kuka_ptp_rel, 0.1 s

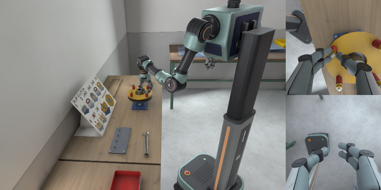R joints -8 28 121 29 -109 105, 362 -322 1040, 0 0 -100, 0 -100 0, 22, tips 0 -20 145, 12 19 146, -12 19 147. L joints 9 12 97 15 -109 -143, 451 292 998, -5 -4 -100, 82 56 -7, 9, tips 0 15 145, 12 -12 147, -12 -11 147. Torso joints 931. Base. Camera -561 1053 1699, 70 -51 -50, -60 -80 -4

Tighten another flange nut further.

R: PTP_REL {A1 -0.03, A2 0.01, A3 0.05, A4 0.01, A5 0.00, A6 0.03}
R: GRIP(21.9)
L: PTP_REL {A1 0.06, A2 0.09, A3 0.54, A4 0.14, A5 -0.58, A6 0.15}
L: GRIP(14.5)
L: SET_thumb({thumb_x 0.0, thumb_y 1.4, thumb_z 0.3})
L: SET_index({index_x 0.0, index_y -1.3, index_z 0.3})
L: SET_middle({middle_x 0.0, middle_y -1.1, middle_z 0.4})
